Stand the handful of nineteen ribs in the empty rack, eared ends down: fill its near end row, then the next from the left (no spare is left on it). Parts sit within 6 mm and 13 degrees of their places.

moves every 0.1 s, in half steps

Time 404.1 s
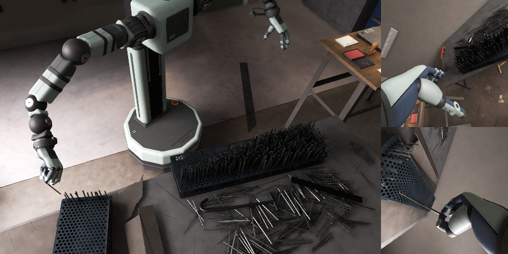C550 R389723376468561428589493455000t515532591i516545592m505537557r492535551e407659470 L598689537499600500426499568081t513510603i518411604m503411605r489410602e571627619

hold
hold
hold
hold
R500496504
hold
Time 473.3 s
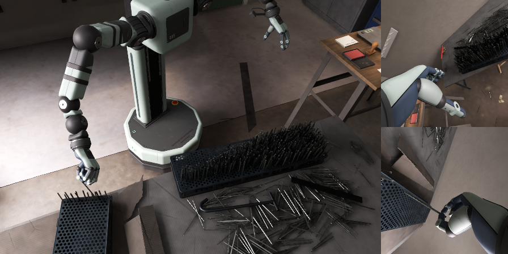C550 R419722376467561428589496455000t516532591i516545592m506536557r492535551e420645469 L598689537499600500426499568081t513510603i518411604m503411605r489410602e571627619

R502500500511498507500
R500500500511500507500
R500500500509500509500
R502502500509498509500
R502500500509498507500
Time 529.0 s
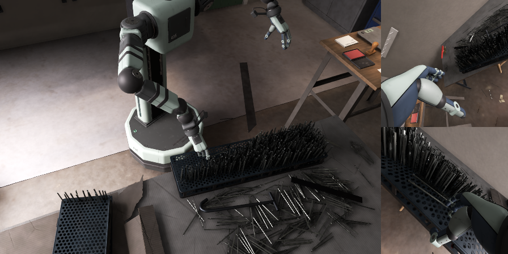C550 R525774448523596512537503407041t513503597i513576598m505537562r492533555e452680458 L600689538499600500426499568081t513510603i518411604m503411605r489410602e572627620

R494502516500510500500
R497502514502510502500
R497502512502510502500
R497500512502508500500i499499501
R497496508500508500500t500502498i499498498
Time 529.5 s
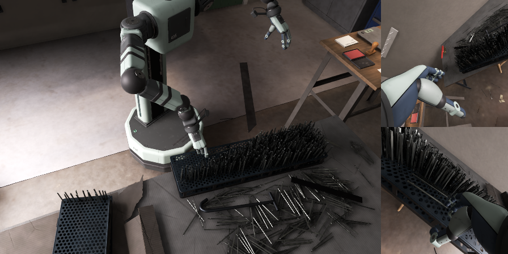C550 R524774451524596510528503404040t512503597i513575598m505537562r492533555e454680458 L600689538499600500426499568081t513510603i518411604m503411605r489410602e572627620

R496490504t500505495i500495494
R494484499t501508493i501492493
R493484491500502496500t501510495i501491495
R491492489501502494500t501510497i501490498
R491498487501504492500t501511499i501490500
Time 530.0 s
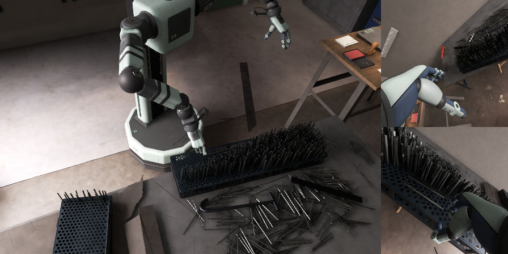C550 R523772450526596510526503403024t513514591i513564591m505537562r492533555e452679458 L600689538499600500426499568081t513510603i518411604m503411605r489410602e572627620

R493502487501504492500t501510500i501489500
R493504487501504490500t501508500i501495500
R493504487501504490500i501495500
R491502487501504492500t500504500i500496500
R491502487501504492500t499496499i500497499
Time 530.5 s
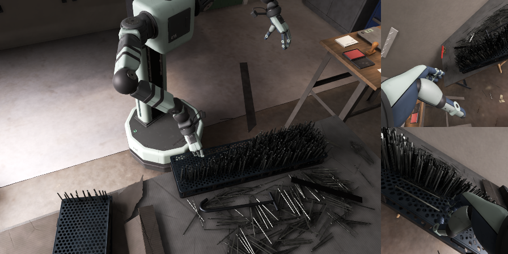C550 R521773446534594509522502403008t515525591i515554592m505536562r492533555e447680458 L600689538499600500426499568081t513510603i518411604m503411605r489410602e572627620

R493502487499504490500t500502497i501491496m500500498r500501498
R493502487499504490500t500499500i500499500m501500500r500501500
R495502489501504492500t501502501m500500501r500500501
R495502491501502494500t500501501
R496500496t501505498i501495498m500500499r500500499
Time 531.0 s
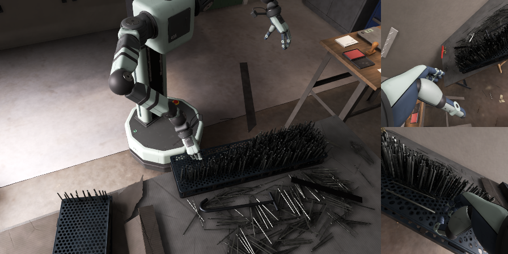C550 R520773443541591508519500402006t515525590i515551592m505536562r492534556e443682458 L600689538499600500426499568081t513510603i518411604m503411605r489410602e572627620

R498500498t500501500i500501500m500501500r500500499
Rt500501500i500501500r500501500
Rm500500501r500500501
hold
R498498502
hold
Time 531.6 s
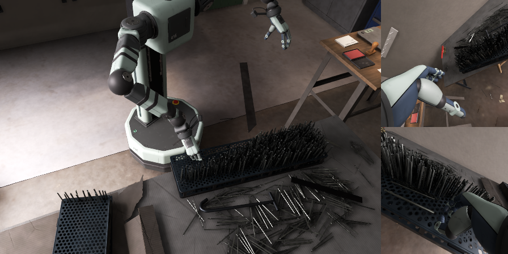C550 R520774443541591508519500402004t515527590i515552591m505536562r492534556e443682458 L600689538499600500426499568081t513510603i518411604m503411605r489410602e572627620

R498498502500502498500
R500498502
R500498502500500500500
hold
hold
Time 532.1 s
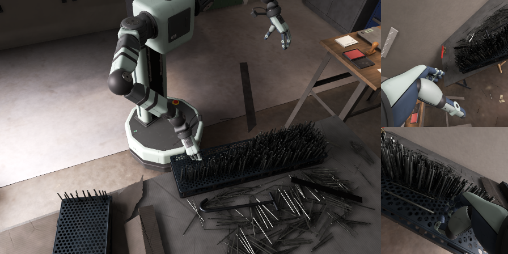C550 R520774443541591508519500402004t515527590i515552591m505536562r492534556e443682458 L600689538499600500426499568081t513510603i518411604m503411605r489410602e572627620

R508502503500496500500
R518504506500492500500
R523504508500490500500
R523504506500490500500
R522504506500492500500
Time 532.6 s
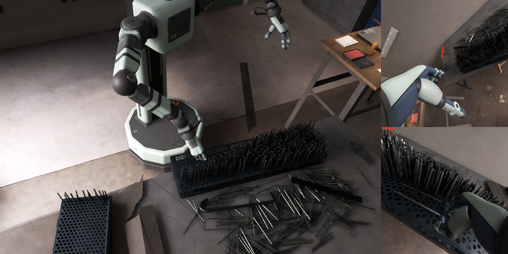C550 R525775444540591511526501403004t515527590i515552591m505536562r492534556e447683458 L600689538499600500426499568081t513510603i518411604m503411605r489410602e572627620

R516506506498494500500
R512506505
R506508503500498500500
hold
hold
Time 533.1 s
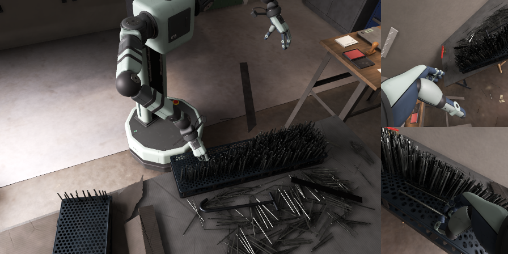C550 R527777444540591512528500404004t515527590i515552591m505536562r492534556e450684458 L600689538499600500426499568081t513510603i518411604m503411605r489410602e572627620

hold
Rt500504500i500497500
Rt500505500i501496500
Ri501495500
Rt500503500i501495500
Rt500502500i500495500
Rt500502500i500496500
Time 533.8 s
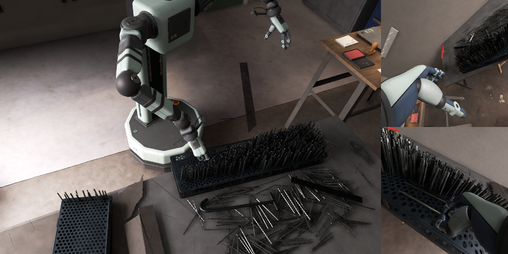C550 R527777444540591512528500404000t515532590i516545592m505536562r492534556e449684458 L600689538499600500426499568081t513510603i518411604m503411605r489410602e572627620

Rt500498500i499500500
Rt500501499i500498499m500500499r500500499
Rt500502498i500497498m500500497r500500497
Rt500503499i501496498
Rm500500497
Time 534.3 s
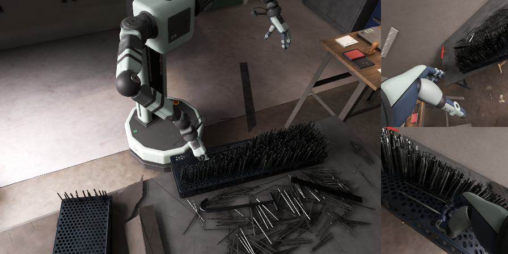C550 R527777444540591512528500404000t515532590i516545592m505536560r492534553e449684458 L600689538499600500426499568081t513510603i518411604m503411605r489410602e572627620

Rm500500497r500500498
Rr500500498
Rm500500498r500500498
hold
R500494502498500504500
R500488502495500510500m500501499r500501499
